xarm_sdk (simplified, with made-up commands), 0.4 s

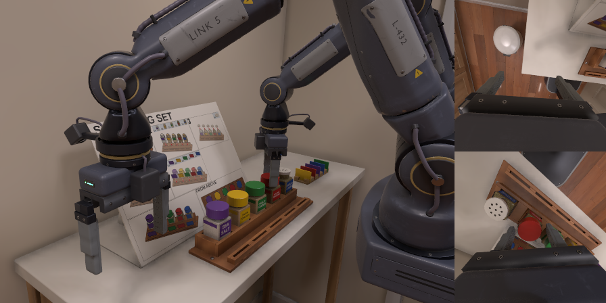R 414 29 101, 0 0 -100, -62 79 0, 66. L 398 516 157, 0 0 -100, 0 -100 0, 110. Base. Camera 59 808 427, 51 -81 -29, -84 -54 3
right.set_servo_cartesian([414.5, 28.5, 101.1, -179.8, 0.0, -142.0])
right.set_gripper_position(507)
left.set_servo_cartesian([397.9, 515.6, 157.4, 180.0, 0.1, 0.0])
left.set_gripper_position(850)
base.move(0.0, 0.0, 0.0)

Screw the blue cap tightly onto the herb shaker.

right.set_servo_cartesian([426.5, -0.7, 137.3, -179.8, -0.1, -138.1])
left.set_servo_cartesian([397.6, 515.7, 157.5, 180.0, 0.1, 0.0])
base.move(0.2, -0.1, 0.0)
